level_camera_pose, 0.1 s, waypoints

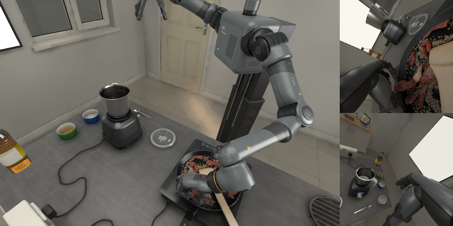R -74 147 860, 0 100 0, -98 0 -21, 96, tips 17 -13 122, 29 106 124, 6 107 125, -18 107 121. L 84 611 279, -25 94 -24, 84 8 -53, 23, tips 17 -19 108, 26 -73 109, 6 -44 75, -13 -40 67. Camera 1537, 3 63 77, 100 -4 0
R481537465500600500402500479096t500500500i500500500m500500500r500500500 L521653320475594476584508447023t500500500i500500500m500500500r500500500

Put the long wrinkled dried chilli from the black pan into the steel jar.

L521653320475594477585509448023i500499499m500500501r500500501
